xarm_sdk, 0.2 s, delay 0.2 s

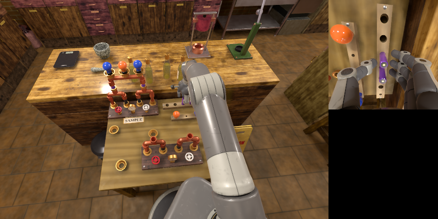R 642 434 98, 6 4 -100, 79 61 7, 34, tips 0 -29 175, 30 29 177, 0 28 178, -30 29 177. Base. Head 32 55. Camera 1 195 922, 48 30 -82, 53 -85 0
arm.set_servo_cartesian([642.3, 433.6, 97.8, 176.1, 0.2, 128.0])
arm.set_gripper_position(189)
arm.move_thumb(0.0, -29.0, 174.8)
arm.move_index(30.3, 29.0, 177.2)
arm.move_middle(0.0, 28.2, 177.7)
arm.move_ring(-30.3, 28.8, 177.2)
base.move(0.0, 0.0, 0.0)
head.move(32.3, 55.3)

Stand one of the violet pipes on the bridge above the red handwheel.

arm.set_servo_cartesian([641.6, 433.4, 91.6, 176.0, 0.2, 127.9])
arm.set_gripper_position(199)
arm.move_thumb(0.0, -30.6, 176.0)
arm.move_index(30.3, 28.2, 178.4)
arm.move_middle(0.0, 28.9, 177.9)
arm.move_ring(-30.3, 28.3, 178.4)
head.move(32.1, 55.3)
